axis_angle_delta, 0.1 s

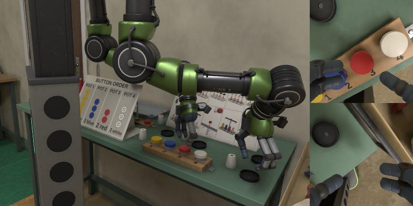R 341 -365 95, -1 -5 -100, -17 -98 5, 49, tips 0 -34 130, 12 33 132, -12 33 132. L 291 -117 66, 1 4 -100, -26 -97 -4, 48, tips 0 33 130, 12 -32 131, -12 -32 131. Base. Camera -186 -779 429, 45 85 -27, 89 -46 3

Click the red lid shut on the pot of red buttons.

right position: 0.0 0.0 0.0; gripper: 5.0; thumb: 0.0 0.0 0.0; index: 0.0 0.0 0.0; middle: 0.0 0.0 0.0
left position: 0.7 0.9 0.3; rotation: 0.02 0.02 1.00 3.5; gripper: 4.9; thumb: 0.0 0.0 0.0; index: 0.0 -0.1 0.0; middle: 0.0 -0.1 0.0
base: 0.0 0.0 0.0
